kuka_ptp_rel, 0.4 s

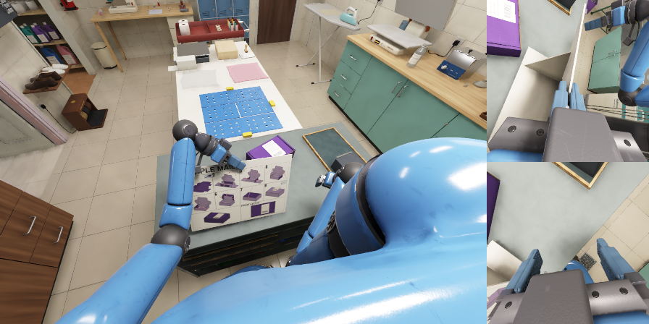R joints 58 -6 137 3 -110 -6, 270 -498 171, 22 -28 -93, -77 -64 0, 94. L joints -29 35 88 54 -112 -30, 454 -183 282, -38 -65 -66, -90 9 43, 7. Torso joints 760. Base. Camera 97 -30 817, 54 -25 -80, -42 -91 0

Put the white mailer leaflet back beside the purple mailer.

R: PTP_REL {A1 0.05, A2 -0.11, A3 0.22, A4 0.03, A5 -0.05, A6 -0.03}
L: PTP_REL {A1 -8.74, A2 11.89, A3 -20.92, A4 -4.57, A5 2.32, A6 -2.03}
L: GRIP(5.6)
